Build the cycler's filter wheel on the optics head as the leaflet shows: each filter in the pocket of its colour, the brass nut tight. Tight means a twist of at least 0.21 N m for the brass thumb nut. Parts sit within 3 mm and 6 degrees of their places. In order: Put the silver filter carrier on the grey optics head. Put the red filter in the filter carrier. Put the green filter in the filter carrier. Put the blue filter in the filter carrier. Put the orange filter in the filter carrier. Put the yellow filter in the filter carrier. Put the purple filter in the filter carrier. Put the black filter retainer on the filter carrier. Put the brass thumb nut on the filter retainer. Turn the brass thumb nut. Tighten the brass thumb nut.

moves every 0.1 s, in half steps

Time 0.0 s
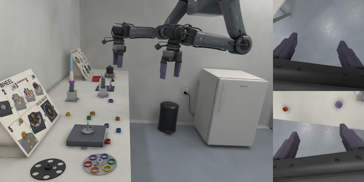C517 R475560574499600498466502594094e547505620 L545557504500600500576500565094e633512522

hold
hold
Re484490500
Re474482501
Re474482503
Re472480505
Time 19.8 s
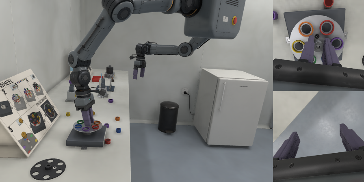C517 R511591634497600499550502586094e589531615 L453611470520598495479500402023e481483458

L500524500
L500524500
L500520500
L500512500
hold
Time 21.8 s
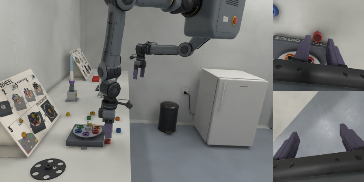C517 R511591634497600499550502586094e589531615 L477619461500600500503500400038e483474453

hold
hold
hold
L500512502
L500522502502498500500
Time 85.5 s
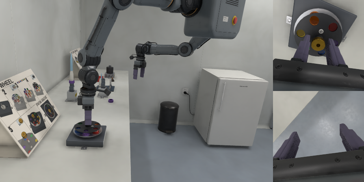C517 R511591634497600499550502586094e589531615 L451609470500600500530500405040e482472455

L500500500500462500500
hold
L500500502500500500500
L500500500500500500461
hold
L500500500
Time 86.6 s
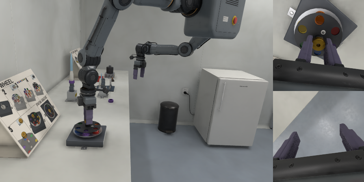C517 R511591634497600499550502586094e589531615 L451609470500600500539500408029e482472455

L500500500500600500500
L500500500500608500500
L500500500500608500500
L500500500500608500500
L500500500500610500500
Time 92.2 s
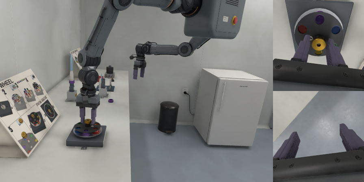C517 R511591634497600499550502586094e589531615 L451609470499600500400499501040e482472455

L500500500500392500500
L500500500500390500500
L500500500500392500500
L500500500502392500500
L500500500502390500500
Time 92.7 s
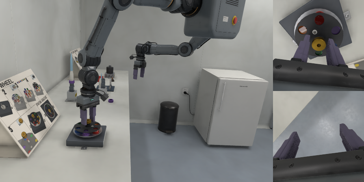C517 R511591634497600499550502586094e589531615 L451609470500600500449500414040e482472455

L500498500500392500500
L500500500500392498500
L500500500500392500500
L500500500500398500500
L500500500500438500500
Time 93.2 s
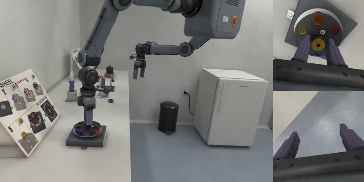C517 R511591634497600499550502586094e589531615 L451609470500600500542500409040e482472455

L500500500500480500500
hold
L500500500500500500461
hold
hold
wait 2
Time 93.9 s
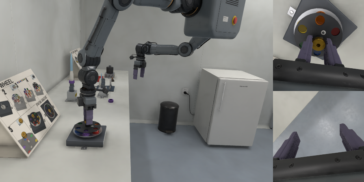C517 R511591634497600499550502586094e589531615 L451609470500600500546500411029e482472455

hold
L500500500500508500500
L500500500500546500500
L500500500500588500500
L500500500500604500500
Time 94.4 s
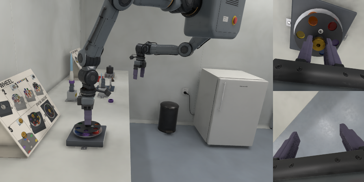C517 R511591634497600499550502586094e589531615 L451609470500600500502500400029e482472455

L500500500500608500500
L500500500500610500500
L500500500500610500500
L500500502500608500500
L500500502500608500500
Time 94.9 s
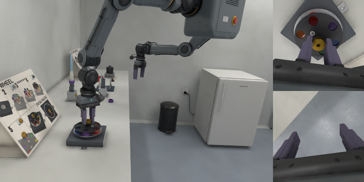C517 R511591634497600499550502586094e589531615 L451609470500600500415500448029e482472455

L500500502500608500500
L502500502500608500500
L502500502500610500500
L502500502500610500500
L502500502500610500500
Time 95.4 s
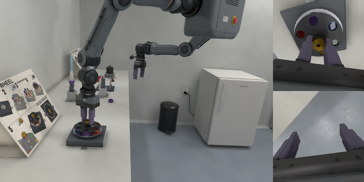C517 R511591634497600499550502586094e589531615 L451609470500600500412500548029e482472455

L502500502500610500500
L502500502500608500500
L504500502500608500500
L504500502500608500500
L504500502500608500500
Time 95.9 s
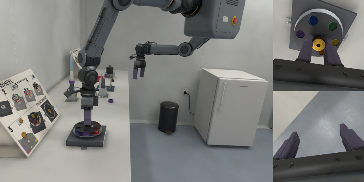C517 R511591634497600499550502586094e589531615 L451610470499600500496500600029e481472455

L504500502500610498500
L504500500500610498500
L504500500500608500500
L504500500500608500500
L504500500500610500500
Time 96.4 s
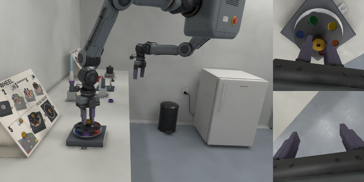C517 R511591634497600499550502586094e589531615 L451610470499600501585500553029e481472455

L504500500498610500500
L502500500498608500500
L502500500500608498500
L502500500500608498500
L502500500500602500500
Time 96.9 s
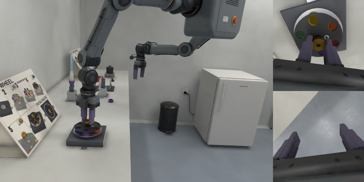C517 R511591634497600499550502586094e589531615 L451610470500600500589500454029e481472455

L502500500500564500500
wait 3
L502500500500500500514
L502500500500500500510
hold
hold
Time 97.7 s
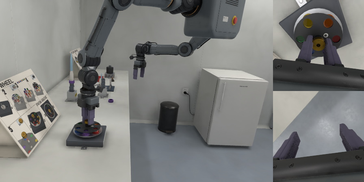C517 R511591634497600499550502586094e589531615 L451610470500600500579500438029e481472455

hold
hold
L498500500500476500500
L498500500500430500500
L500500500500400500500
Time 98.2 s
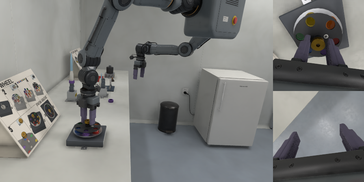C517 R511591634497600499550502586094e589531615 L451610470500600500592500460039e481472455

L500500500500394500500
L500500500500392500500
L500500500500390500500
L500500500500392500500
L500500500500392500500
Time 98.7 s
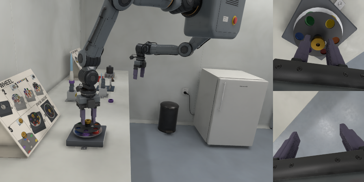C517 R511591634497600499550502586094e589531615 L451610470500600500581500558039e481472455

L500500500500392500500
L500500500500390500500
L500500500500390500500
L500500500500392500500
L500500500500392500500
